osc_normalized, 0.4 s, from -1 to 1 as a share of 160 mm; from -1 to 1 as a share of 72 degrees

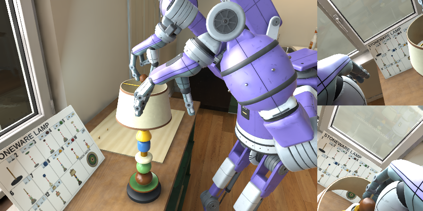R 479 4 485, 0 0 -100, 77 -64 0, 21, tips 14 28 124, 24 65 126, 6 64 125, -11 43 56. L 493 229 482, 0 0 -100, -91 42 0, 96, tips 15 12 123, 21 -106 124, 4 -106 125, -13 -107 122. Base. Camera 675 669 722, -31 -84 -44, -94 34 3

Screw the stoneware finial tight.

[0.003, -0.001, 0.001, 0.002, 0.000, 0.369, 0.44, -0.007, -0.044, 0.004, 0.001, 0.031, 0.003, 0.000, 0.025, 0.003, 0.000, 0.000, 0.000, 0.000, 0.000, 0.000, 0.000, 0.000, 0.000, -1.00, 0.000, 0.000, 0.000, 0.000, 0.000, 0.000, 0.000, 0.000, 0.000, 0.000, 0.000, 0.000, 0.000, 0.000, 0.000]
